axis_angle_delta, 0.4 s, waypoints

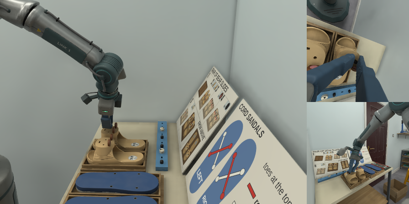R 493 -147 106, 15 43 -89, 53 73 44, 10. Base. Camera 111 -1013 517, 52 78 -34, 83 -56 0

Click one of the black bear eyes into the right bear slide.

position: 0.0 0.0 -0.3; rotation: -0.37 0.61 0.70 0.1
base: 0.0 0.0 0.0
